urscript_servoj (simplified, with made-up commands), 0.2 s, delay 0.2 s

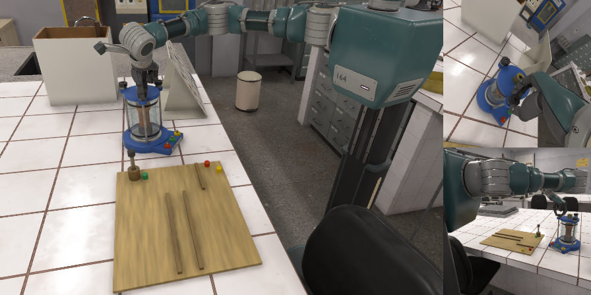R joints 84 57 -87 83 60 -115 133, 531 -425 223, 0 -1 -100, -38 -93 1, 20, tips 13 28 124, 24 63 126, 6 62 125, -10 43 56, -22 42 51. Torso joints 812. Base. Camera 785 510 644, -43 -72 -55, -87 49 4
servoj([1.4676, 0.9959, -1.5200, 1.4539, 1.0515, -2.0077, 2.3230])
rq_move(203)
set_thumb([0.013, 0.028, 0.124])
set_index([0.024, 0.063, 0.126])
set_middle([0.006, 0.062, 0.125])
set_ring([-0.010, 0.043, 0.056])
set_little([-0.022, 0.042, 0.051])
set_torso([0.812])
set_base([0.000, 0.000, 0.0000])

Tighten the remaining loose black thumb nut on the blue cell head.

servoj([1.4897, 0.9603, -1.5584, 1.3796, 1.1069, -2.0211, 2.4046])
rq_move(243)
set_thumb([0.021, 0.057, 0.113])
set_index([0.021, 0.045, 0.119])
set_middle([0.006, 0.050, 0.120])
set_ring([-0.011, 0.042, 0.056])
set_little([-0.021, 0.041, 0.051])
set_torso([0.817])
set_base([0.000, 0.000, 0.0001])
